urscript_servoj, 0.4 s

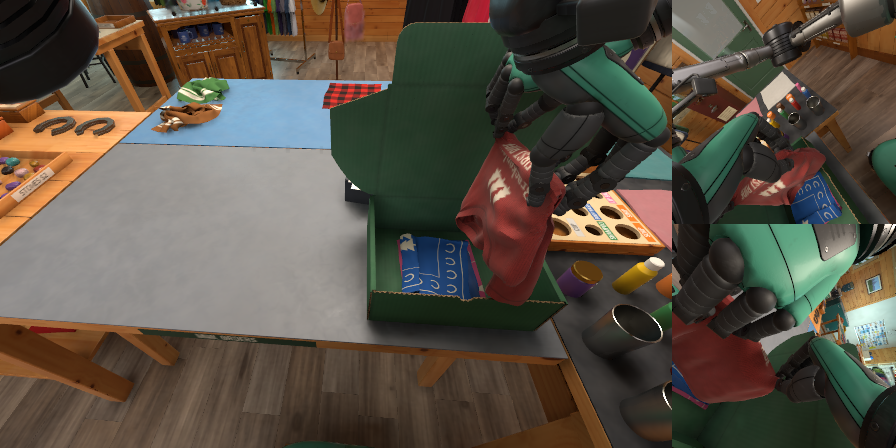R joints 80 55 -47 99 104 -83 -57, 514 -189 312, 34 3 -94, -6 100 0, 0, tips 14 40 124, 18 52 126, 4 43 124, -13 47 122, -28 49 109. L joints 120 8 -92 89 124 -57 -18, 366 -190 315, 0 1 -100, 10 99 1, 5, tips 13 -35 125, 21 -54 126, 4 -55 124, -13 -51 122, -28 -51 110. Torso joints 253. Base. Head 6 40. Camera 134 3 506, 68 8 -73, 10 -100 -2
servoj([1.4024, 0.9591, -0.8242, 1.7222, 1.8137, -1.4526, -1.0005]) # right
rq_move(255) # right
set_thumb([0.014, 0.040, 0.124]) # right
set_index([0.018, 0.052, 0.126]) # right
set_middle([0.004, 0.043, 0.124]) # right
set_ring([-0.013, 0.047, 0.122]) # right
set_little([-0.028, 0.049, 0.109]) # right
servoj([2.0980, 0.1455, -1.6051, 1.5530, 2.1709, -0.9865, -0.3192]) # left
rq_move(242) # left
set_thumb([0.013, -0.035, 0.125]) # left
set_index([0.021, -0.054, 0.126]) # left
set_middle([0.004, -0.055, 0.124]) # left
set_ring([-0.013, -0.051, 0.122]) # left
set_little([-0.028, -0.051, 0.110]) # left
set_torso([0.253])
set_base([0.000, 0.000, 0.0000])
set_head([0.0972, 0.7007])

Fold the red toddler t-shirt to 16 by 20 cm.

servoj([1.4054, 0.9538, -0.8270, 1.7214, 1.8092, -1.4531, -0.9968]) # right
set_thumb([0.017, 0.064, 0.114]) # right
set_index([0.020, 0.035, 0.119]) # right
set_middle([0.005, 0.040, 0.122]) # right
set_little([-0.027, 0.050, 0.109]) # right
servoj([2.0984, 0.1526, -1.6049, 1.5595, 2.1707, -0.9850, -0.3187]) # left
rq_move(255) # left
set_thumb([0.018, -0.060, 0.114]) # left
set_index([0.020, -0.039, 0.119]) # left
set_middle([0.004, -0.052, 0.123]) # left
set_ring([-0.012, -0.046, 0.120]) # left
set_base([0.008, 0.078, 0.0001])
